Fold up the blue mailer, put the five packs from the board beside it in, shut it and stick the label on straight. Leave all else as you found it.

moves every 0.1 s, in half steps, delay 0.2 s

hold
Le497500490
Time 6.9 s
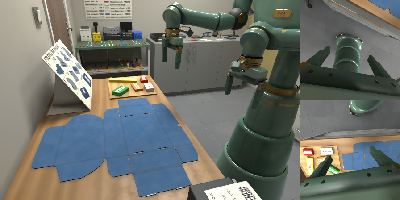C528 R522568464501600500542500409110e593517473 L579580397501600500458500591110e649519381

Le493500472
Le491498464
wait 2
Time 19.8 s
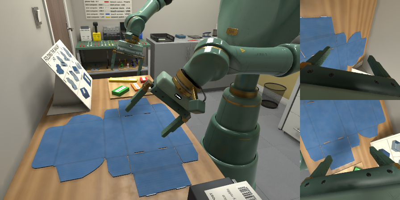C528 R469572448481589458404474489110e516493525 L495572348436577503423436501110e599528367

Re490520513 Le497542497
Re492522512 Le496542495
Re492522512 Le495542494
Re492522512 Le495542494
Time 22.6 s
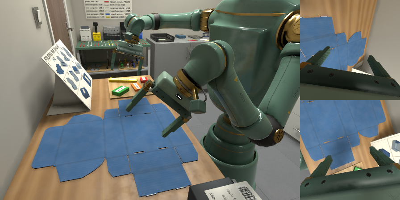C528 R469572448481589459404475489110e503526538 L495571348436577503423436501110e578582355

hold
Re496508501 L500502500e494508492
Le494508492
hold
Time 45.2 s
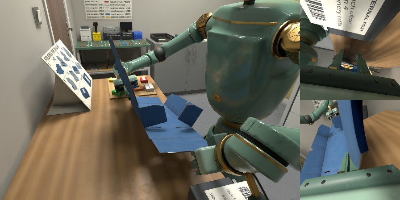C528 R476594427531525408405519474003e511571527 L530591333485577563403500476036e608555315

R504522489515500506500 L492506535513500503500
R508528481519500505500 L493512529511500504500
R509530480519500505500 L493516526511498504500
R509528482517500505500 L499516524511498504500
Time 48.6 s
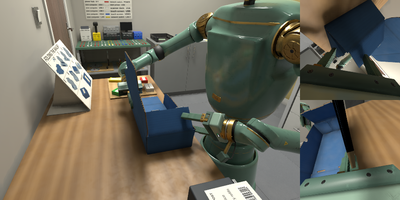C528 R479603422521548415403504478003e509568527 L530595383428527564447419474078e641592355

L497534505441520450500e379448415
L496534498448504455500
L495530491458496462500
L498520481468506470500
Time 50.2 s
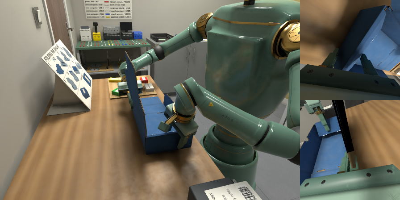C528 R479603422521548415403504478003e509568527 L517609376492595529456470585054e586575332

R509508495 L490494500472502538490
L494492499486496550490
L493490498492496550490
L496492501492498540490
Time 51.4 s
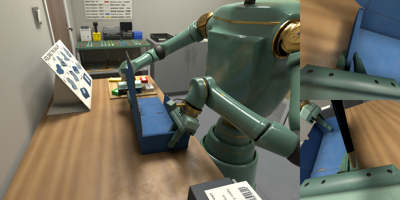C528 R478603423519548414402502479003e510568528 L513610372456589490476499597020e593580335

L501528507500496497480
L499518508
L499510508
L499508508
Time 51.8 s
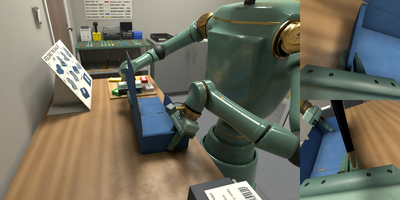C528 R478603423519548414402502479003e510568528 L513613371457590490475499597018e593581335

hold
hold
hold
L499508508499498498508
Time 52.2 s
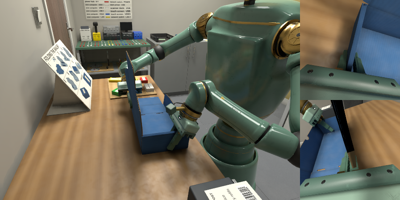C528 R478603423519548414402502479003e510568528 L513613371457590490475499597017e593581335

hold
hold
L500496510502498499500
L507480512502498496490
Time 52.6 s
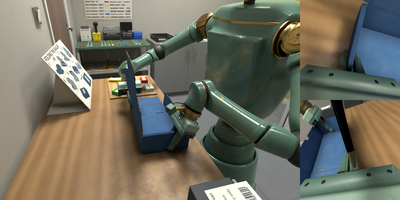C528 R478603423519548414402502479003e510568528 L513613371457590489475500597016e593581335

L506474511503498497492
L503482507
hold
L498494510503498503500
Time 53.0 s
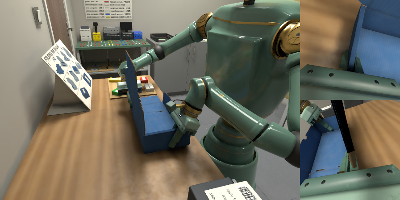C528 R478603423520548414402503479003e510568528 L515611372460591489475501597012e592580335

L498500510503498503497
L498512510
L496520508
L498524507
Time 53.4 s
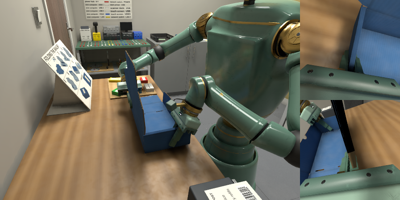C528 R478603423520547414402503479003e510568528 L515610372460591488474501597010e591580335

L498526507
L498524507
L498524507
L498522507502498499490
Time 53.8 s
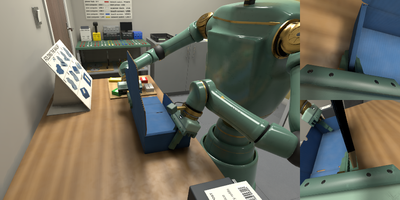C528 R479603423520548415402502479003e510568528 L515613372459590489474501597011e593581335

L498516507
L498508507
L498504507
hold
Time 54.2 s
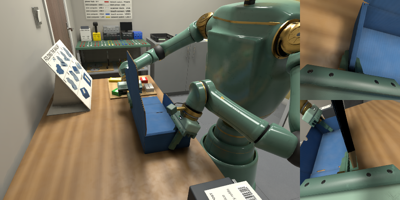C528 R479603423520548415402502479003e510568528 L515613372459590489474500597010e593581335

hold
L498504510503500500514
L498504510503500500505
L498504507
hold
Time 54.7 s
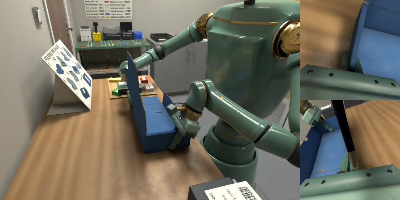C528 R479603423520548415402502478003e510568528 L515613372459591489475500597013e593581335

L498500504
L498486504
L498472504501498502500
L498474504501498502492
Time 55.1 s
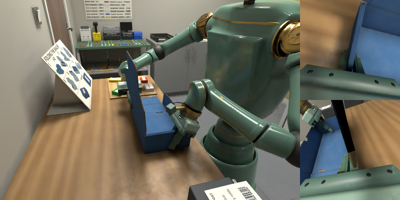C528 R478603423520548415402502478003e510568528 L515613372460591489475501597015e593581336

Le498504504
hold
hold
hold
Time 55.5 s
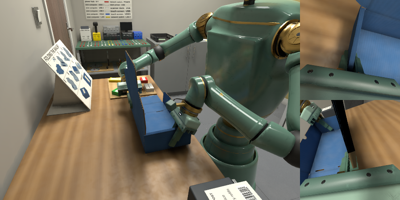C528 R479603423521547414402503478003e510568528 L515610372460591488474501597012e591581335

L499502508503500503496
L499512508
L499520508
L498524507
L498528507
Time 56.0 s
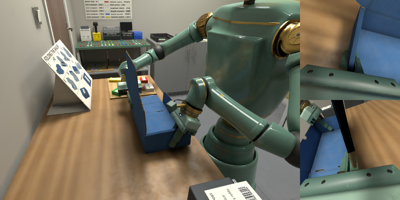C528 R479603423520548415402503478003e510568528 L515611372459590489474500597012e593582336

L499530508503500497504
L499532508
L499530508502498499490
L499520508
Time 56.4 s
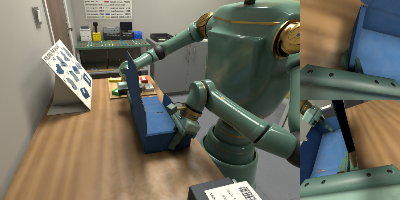C528 R479603423520548415402502478003e510568528 L515613372459590488475501597011e593582336

L499508508
L499504508
hold
hold
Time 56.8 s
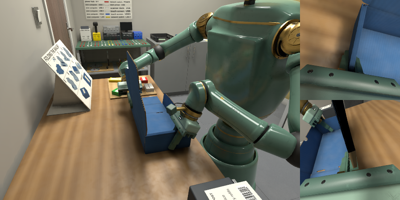C528 R479603423520548415402502478003e510568528 L515614372459590488474501597010e593582336

L500496503
L502490496503500500504
L502490496
L502494499
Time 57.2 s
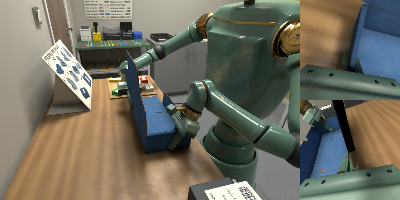C528 R479603423520548415402502478003e510568528 L515613372459591488474501597009e593582336

L501502502
L498510501
L501514502
L501516502
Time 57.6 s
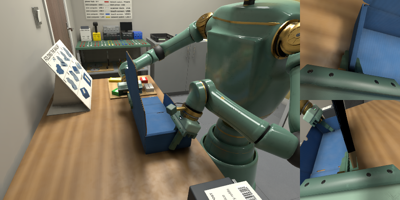C528 R479603422521548415402503478003e510568528 L515613371460591489475500597009e594582335

L501518502
L501516502500498500490
L501510502
L501502502
